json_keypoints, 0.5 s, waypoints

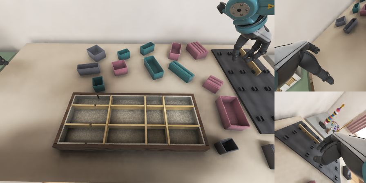R 573 -378 95, -1 -7 -100, 3 -100 7, 24, tips 15 27 124, 21 66 125, 4 67 125. L 456 427 126, 0 0 -100, -100 0 0, 96, tips 15 12 123, 21 -106 124, 4 -106 125. Base. Head 0 54. Camera 203 0 393, 59 0 -81, 0 -100 0
{"right": {"points": [575.1, -368.9, 214.3, 572.8, -355.6, 93.0, 574.1, -399.6, 96.3], "thumb": [15.4, 27.0, 124.1], "index": [21.5, 65.8, 125.3], "middle": [4.1, 66.6, 124.9]}, "left": {"points": [455.6, 426.8, 246.0, 397.7, 426.8, 126.0, 513.7, 426.6, 126.1], "thumb": [15.2, 12.0, 123.1], "index": [21.2, -105.7, 124.2], "middle": [4.1, -106.2, 125.3]}, "base": [0.0, 0.0, 0.000], "head": [0.000, 0.941]}

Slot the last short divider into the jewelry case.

{"right": {"points": [639.8, -479.7, 198.9, 639.7, -468.0, 77.5, 640.6, -511.6, 81.2], "thumb": [15.4, 26.6, 124.1], "index": [21.4, 65.9, 125.3]}, "left": {"points": [455.9, 426.8, 245.6, 397.9, 426.9, 125.6, 513.9, 426.6, 125.6]}, "base": [-0.1, 0.1, 0.000]}
